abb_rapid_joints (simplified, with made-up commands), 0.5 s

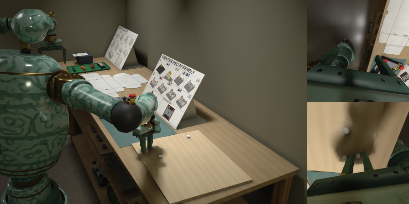R joints 95 108 -103 134 -128 89 -75, 278 -449 27, 0 0 -100, -96 27 0, 26. L joints 143 55 -118 108 149 -109 135, 463 286 239, 0 0 -100, 78 -62 0, 110. Torso joints 258. Base. Camera -618 -1026 720, 78 47 -41, 52 -85 1
T_ROB_R: MoveAbsJ [94.8,108.4,-102.9,133.5,-128.0,89.3,-74.5], v10, fine, tool0;
T_ROB_R: g_MoveTo 25.5;
T_ROB_L: MoveAbsJ [142.6,54.5,-118.3,108.4,148.7,-109.1,134.7], v10, fine, tool0;
T_ROB_L: g_MoveTo 110.0;
Set_torso [258.3];
Set_base [0.0,0.0,0.0];

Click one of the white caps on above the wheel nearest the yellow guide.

T_ROB_R: MoveAbsJ [94.6,108.3,-103.6,133.3,-128.2,88.3,-74.0], v10, fine, tool0;
T_ROB_R: g_MoveTo 0.0;
Set_base [0.0,0.2,0.0];
